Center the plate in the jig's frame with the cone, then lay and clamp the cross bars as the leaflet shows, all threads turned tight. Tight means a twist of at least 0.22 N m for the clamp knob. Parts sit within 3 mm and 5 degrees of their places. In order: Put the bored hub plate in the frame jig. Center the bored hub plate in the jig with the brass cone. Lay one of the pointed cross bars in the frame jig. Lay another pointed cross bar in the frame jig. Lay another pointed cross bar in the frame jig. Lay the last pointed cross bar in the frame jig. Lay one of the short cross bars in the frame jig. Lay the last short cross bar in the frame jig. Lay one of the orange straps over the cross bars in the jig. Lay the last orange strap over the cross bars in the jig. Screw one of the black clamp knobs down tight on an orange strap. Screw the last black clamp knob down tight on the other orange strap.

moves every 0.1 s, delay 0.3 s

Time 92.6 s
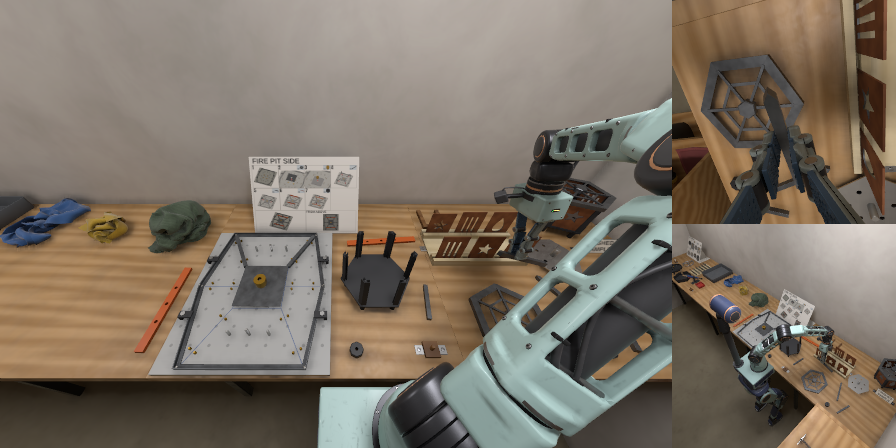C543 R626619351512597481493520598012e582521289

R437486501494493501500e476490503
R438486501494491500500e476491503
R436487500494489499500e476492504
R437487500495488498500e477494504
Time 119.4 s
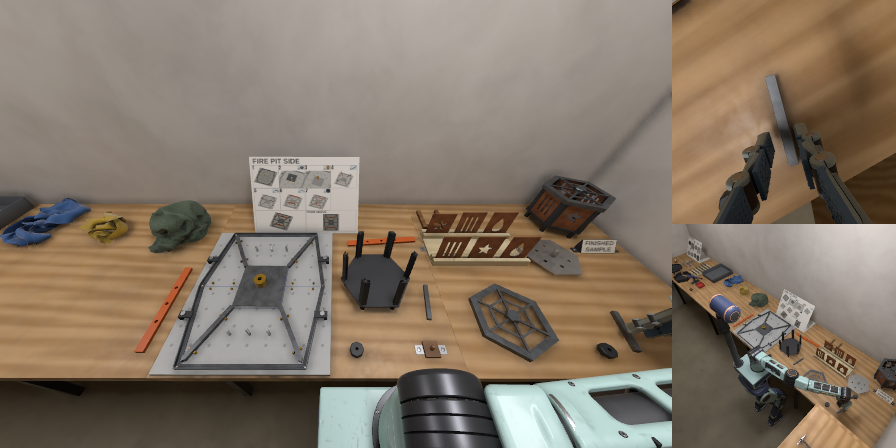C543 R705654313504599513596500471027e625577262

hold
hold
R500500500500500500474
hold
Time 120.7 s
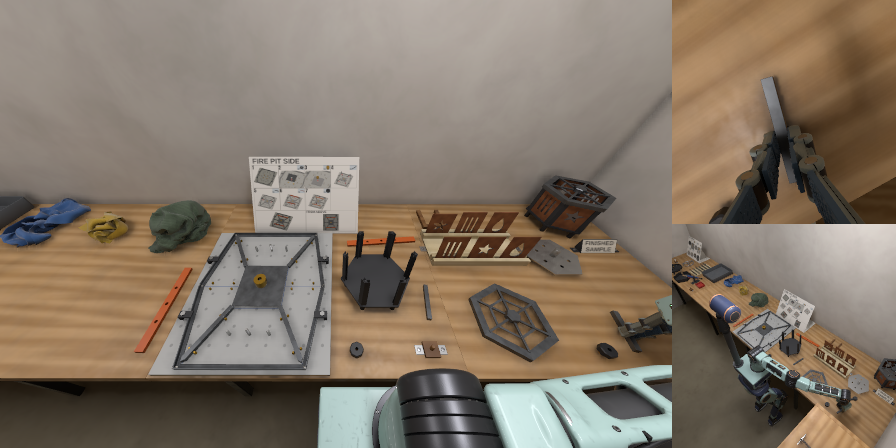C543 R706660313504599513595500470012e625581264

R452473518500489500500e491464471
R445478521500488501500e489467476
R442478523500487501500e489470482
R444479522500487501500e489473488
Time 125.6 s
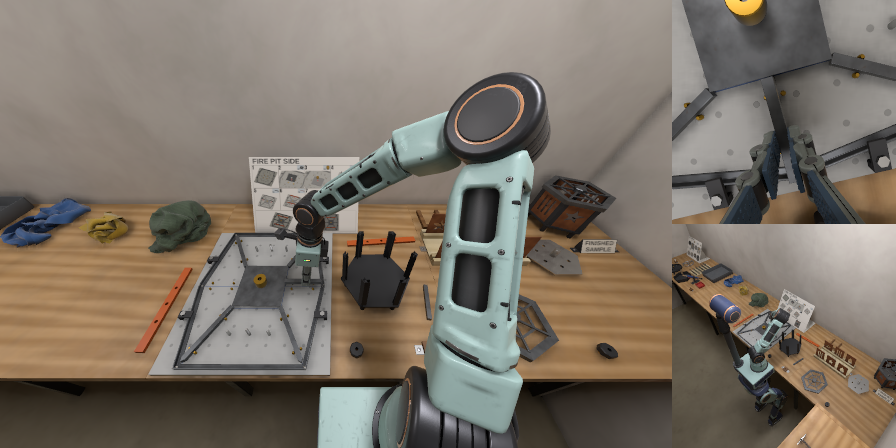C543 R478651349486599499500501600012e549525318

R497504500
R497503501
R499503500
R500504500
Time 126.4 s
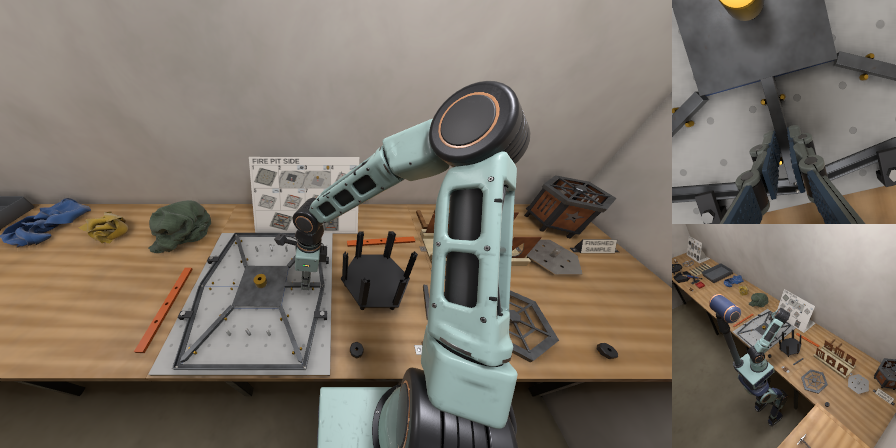C543 R477656349486599499500501600012e546528321

hold
hold
hold
hold
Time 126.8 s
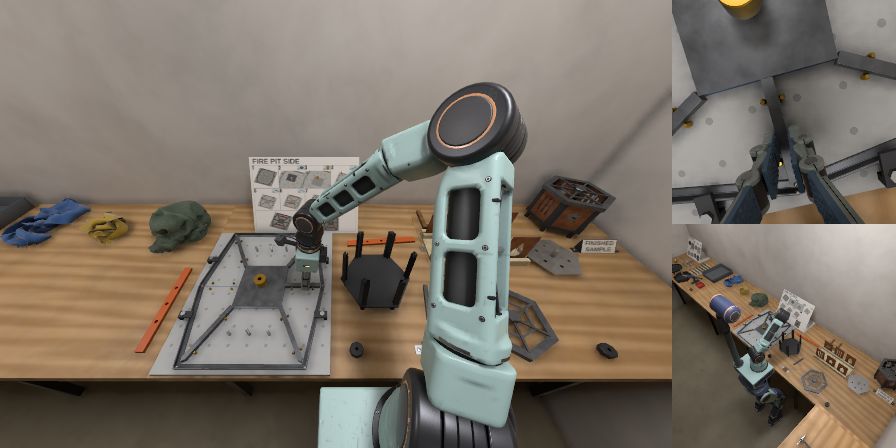C543 R477657349486599499500501600012e546528322

R500500500
hold
hold
R500481500500497500500
R501462500500494500500
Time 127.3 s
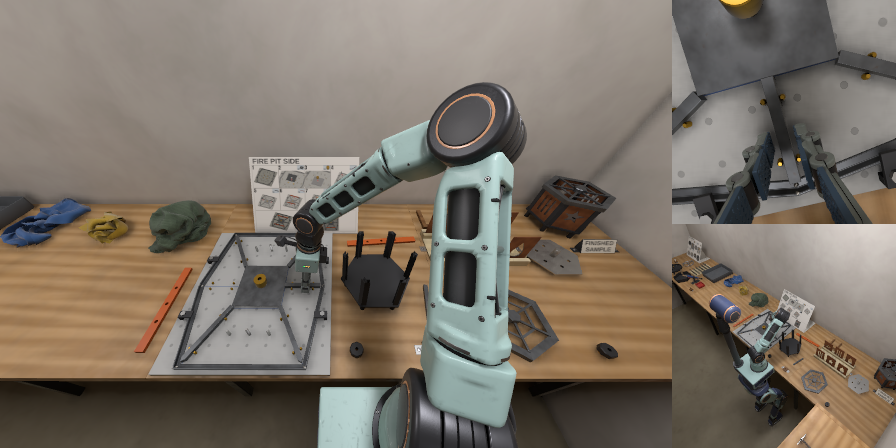C543 R477657349486599499500501600026e546528322

R507450499500490499500
R513449497500487498500e520484474
R521451496500486498500e525485471
R530455495500486499500e526487469
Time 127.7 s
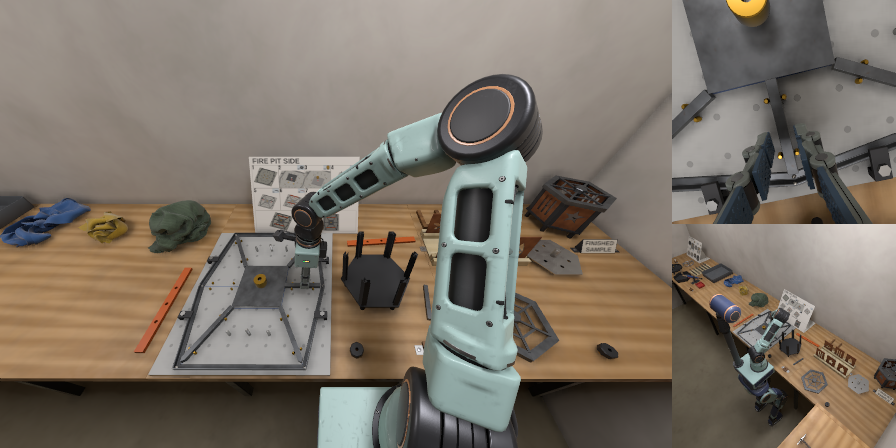C543 R477649349486599499496501600026e548525318

R537458494499485498500e528488467
R541461493499485498500e527491467
R541464493499486498500e527493468
R542464493500487498500e527497469
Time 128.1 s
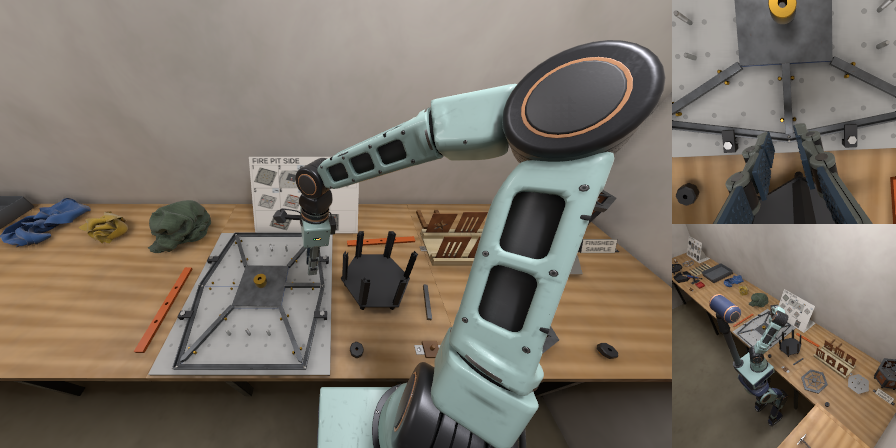C543 R486628348488599498476500597026e558517305

R542464493500487498500
R543465493499486498500
R546468493499485498500e531509477
R549475492500485498500e534513479
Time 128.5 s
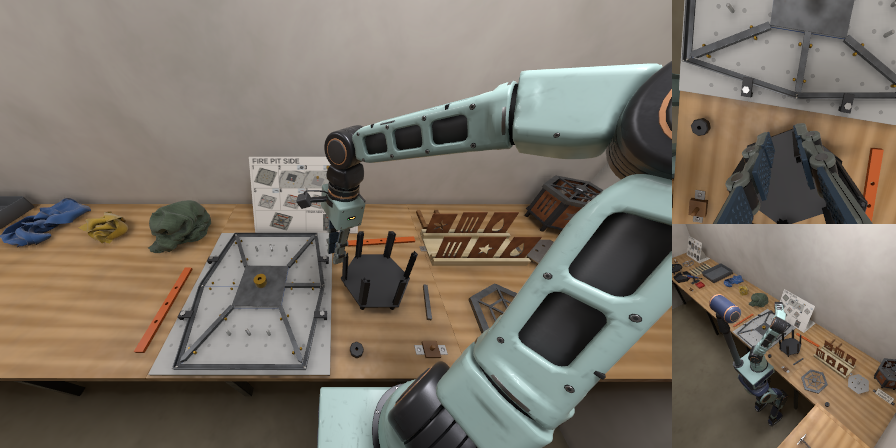C543 R501614345490599496459500591026e570514290

R551490492500484498500e534517481
R552504492500484498500e534520482
R552517492500485498500e533523483
R550524492500486498500e530523483
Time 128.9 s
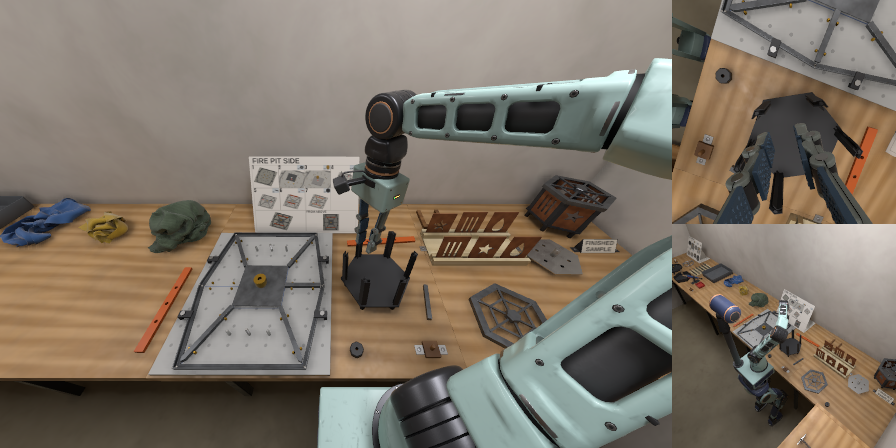C543 R520599342493600496441499581026e584518279

R547527492500487498500e528524482
R548528492501486499500e527526481
R547530493501486499500e525526480
R544533493501486498500e522527481
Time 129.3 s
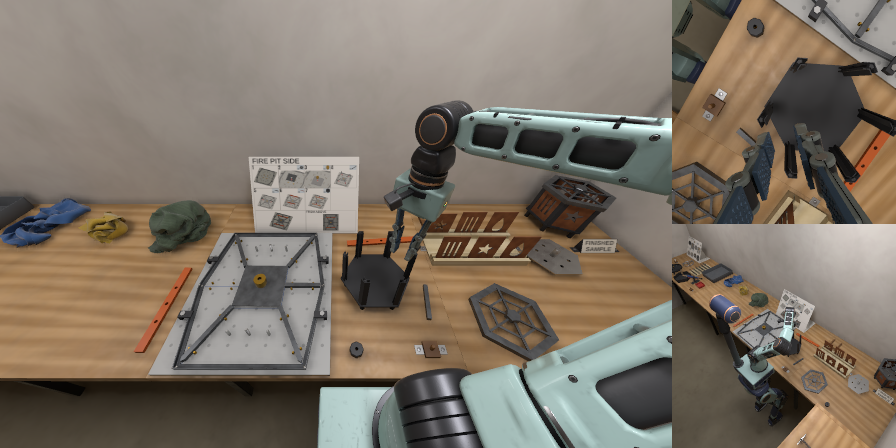C543 R541602339496600496424499565026e598527271

R537539494501486498500e520528486
R528544496501485499500e518527491
R517550498501485499500e516526499
R507552499502487499500e513525505
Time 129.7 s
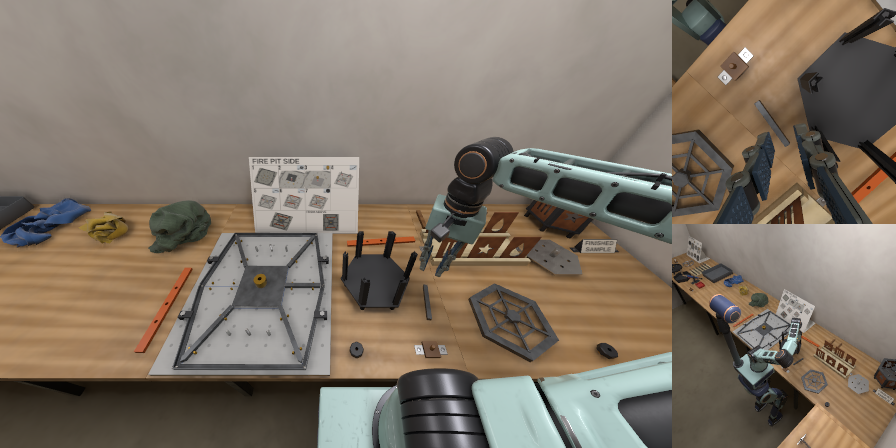C543 R564617336498600497411499546026e609539262

R502548500502488499500e511522507
R500536500501491499500e508517508
R499520500501495499500
hold
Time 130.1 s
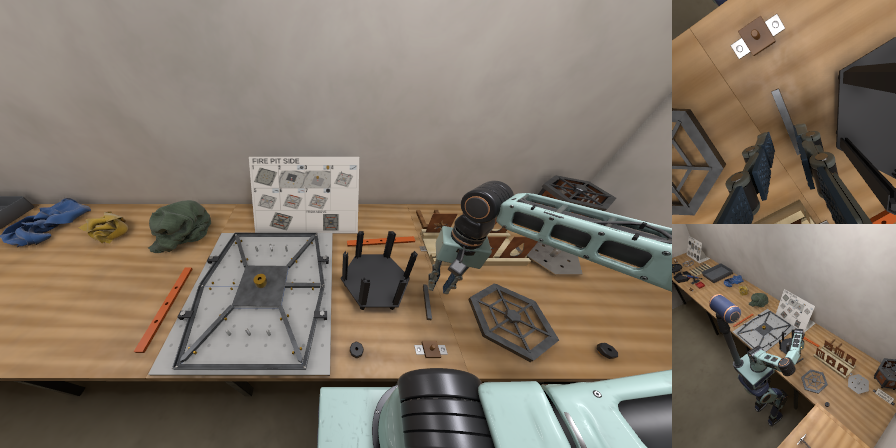C543 R572638334499600498403499525026e617551261

R500500500
R500500500
R500502500
R498513500
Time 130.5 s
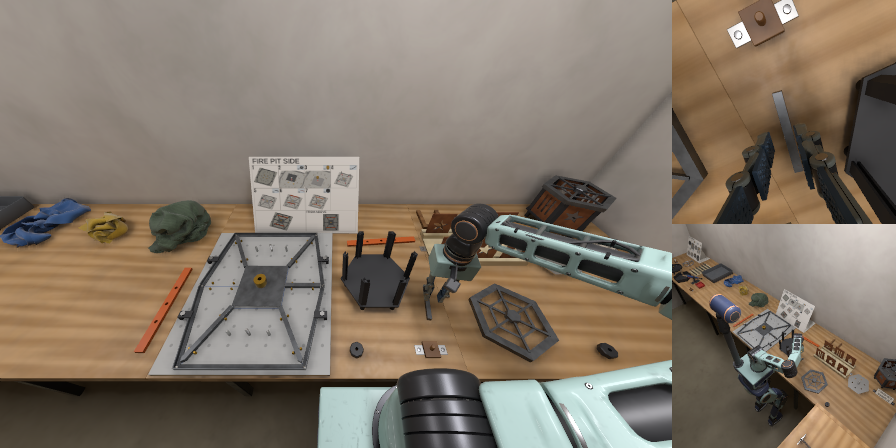C543 R572648334500600500401500517026e619556263

R497524500
R498527500e505514508
R499523500
R500513500
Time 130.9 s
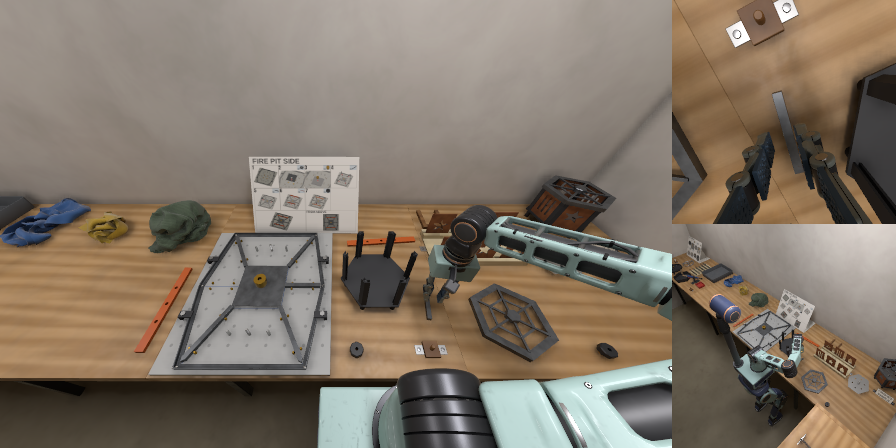C543 R572651335500600500401500517026e619557264

hold
R500500500
hold
R500500500500501500474
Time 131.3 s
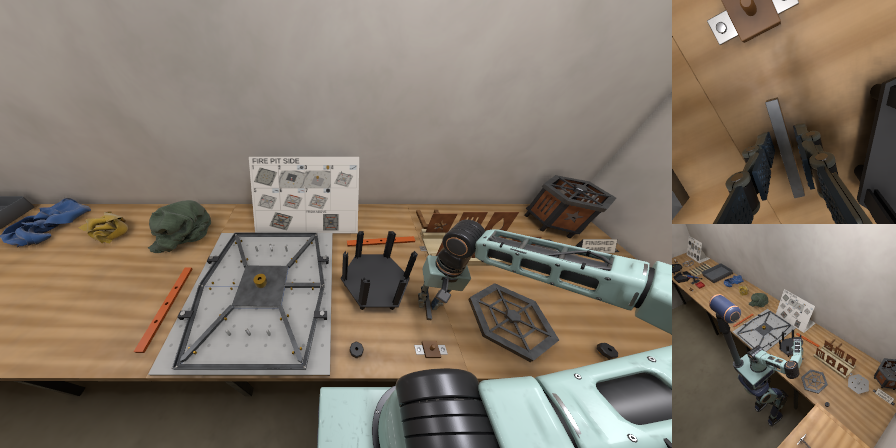C543 R571660334500600500401500517026e620561267

hold
hold
hold
hold
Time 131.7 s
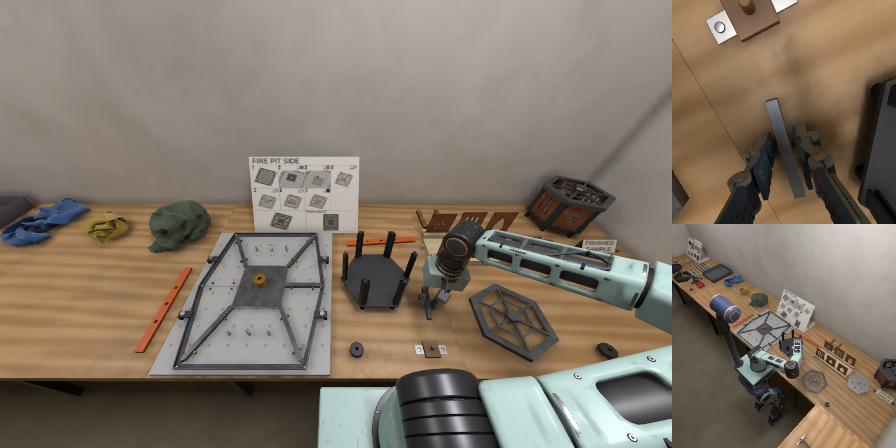C543 R571660334500600500402500517024e620561267

hold
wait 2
R500482500
R500463500e495483488
R500451500e493480485
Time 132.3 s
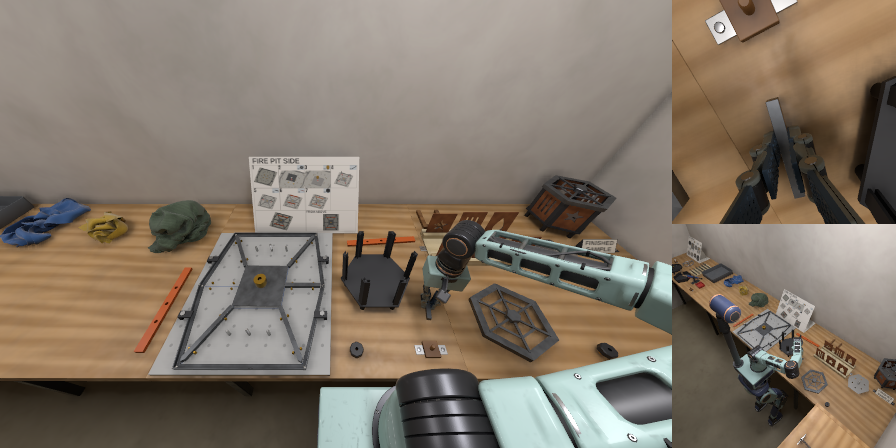C543 R571660334500600500402500518012e620561267

R500447500e492479485
R499447500e491479488
R496446500500499500500e490480491
R487450501499496501500
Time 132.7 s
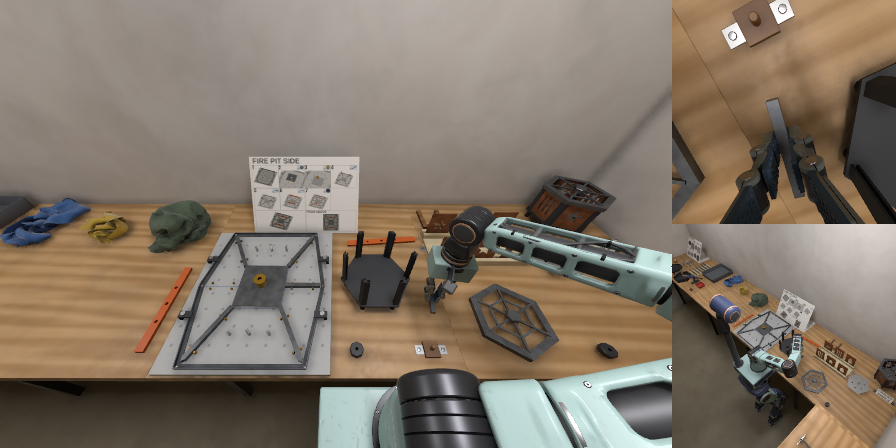C543 R572647335500600500402500518012e618555263

R476455503499493500500
R463465505500489500500
R454476505500486500500e490488528
R451483505500485500500e489490534
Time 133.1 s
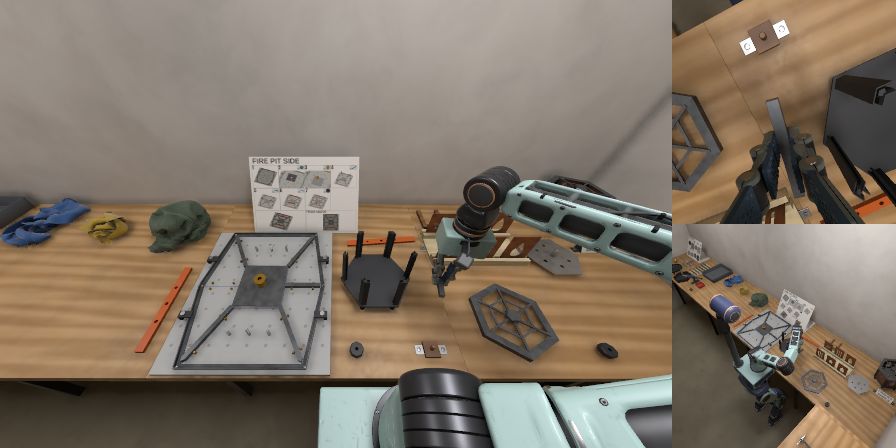C543 R569624335500600500401500515012e614547259

R449485505500485501500e486489536
R447486505500485501500e482488538
R447487505500485501500e479488538
R448487505500485501500e476489537
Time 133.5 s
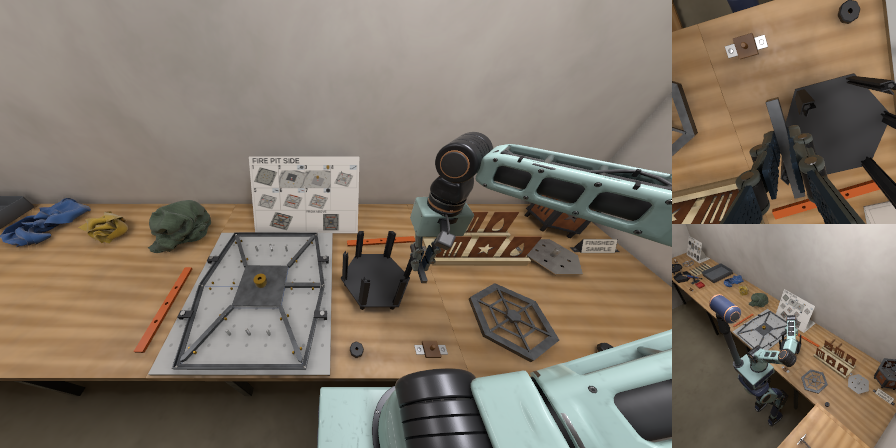C543 R551612336501600500400501496012e609540270

R448486505500485501500e474489536
R448486505500485501500e471490535
R448487505500485501500e468491534
R447488505501484501500e465492533
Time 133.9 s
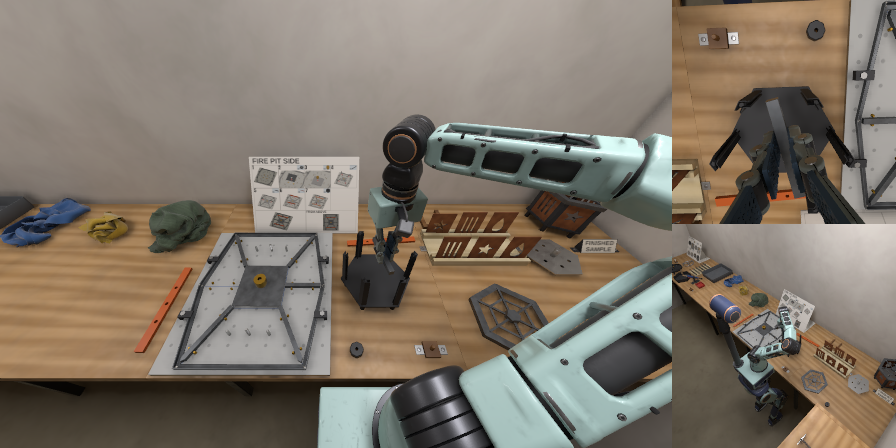C543 R528606338500600500403500474012e599534287

R447491505501484501500e463494532
R448497505501484501500e462497531
R448505505500484501500e461501531
R449514505500484501500e461506532
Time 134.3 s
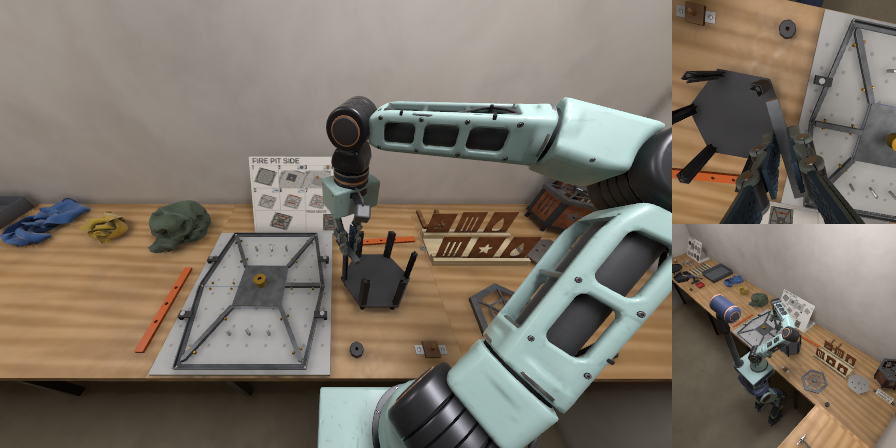C543 R509601340500600499411500455012e585530302

R452521505501485501500e463510531
R453525505501485501500e463514530
R454527505501485501500e462517528
R454528505500484501500e461519526
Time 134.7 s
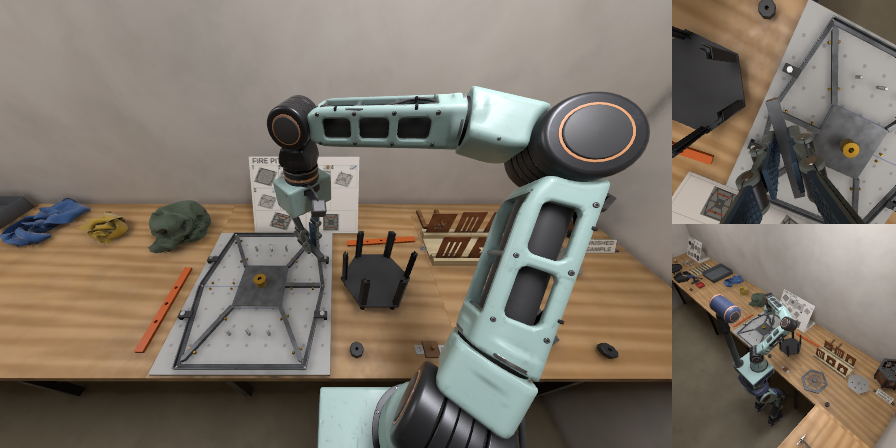C543 R486602342500600499424500435012e567530316

R454528505500484501500e460521523
R455528505501485501500e460522520
R455528505501485501500e460524518
R454528505500485501500e459525515
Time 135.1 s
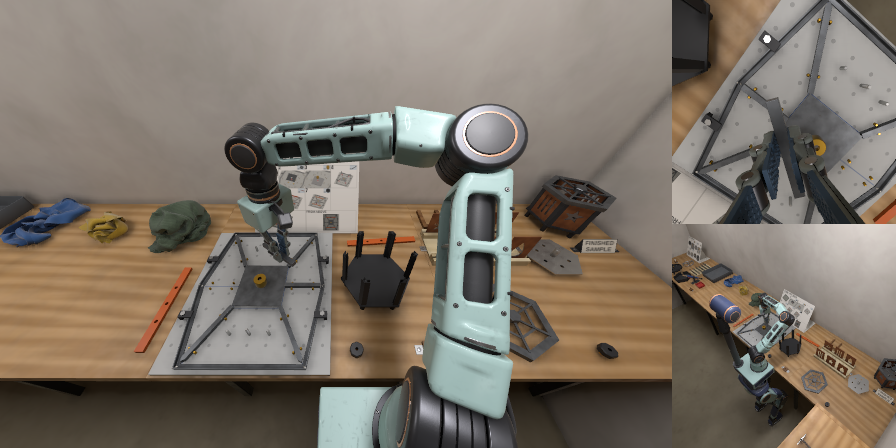C543 R463614344500600499443500418012e549537329

R454529505500485501500e458527512
R455528505501485501500e459527508
R456527505501485502500e459526504
R455528505500485502500e459528501
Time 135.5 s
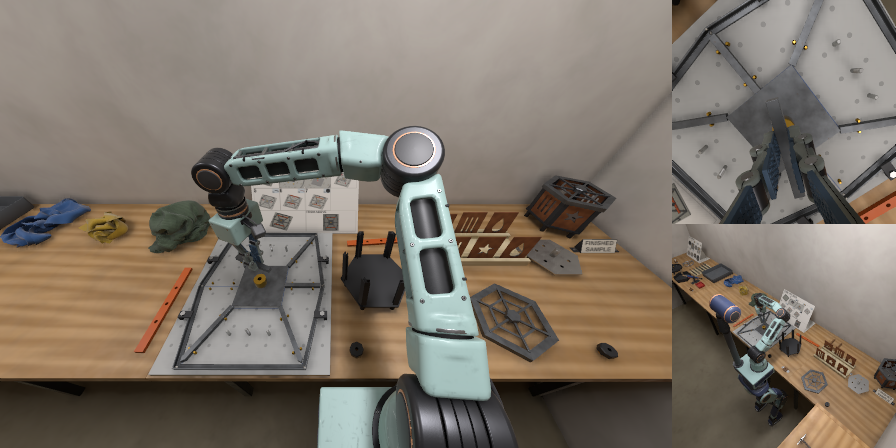C543 R443627346501600499464499407012e530547337

R456529505500486501500e458529498
R463529505501488501500e464527497
R473527504501490501500
R486516503
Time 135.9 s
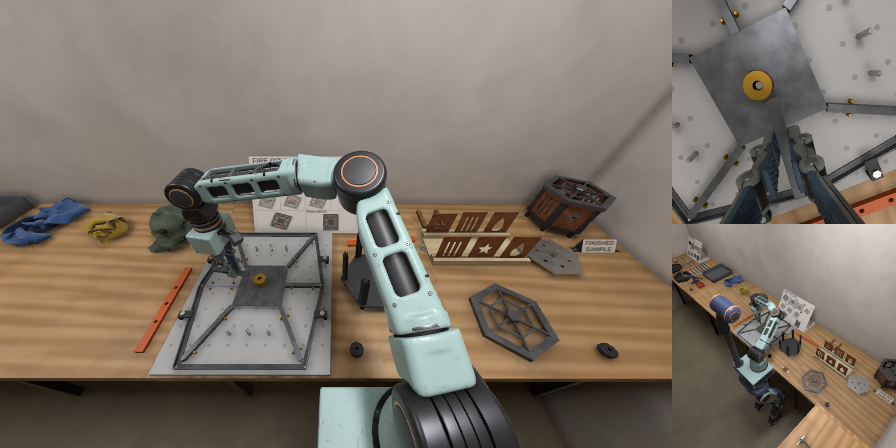C543 R426637347500600499483499401012e510559338

R496505502
hold
hold
R501506500500499500500
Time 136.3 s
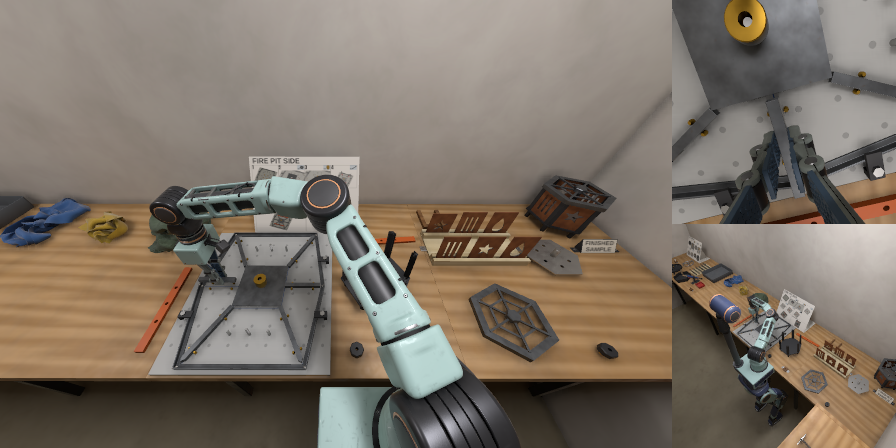C543 R411649348500600499500499400012e498568337

R501513499
R500514499
R500510500
R502506500
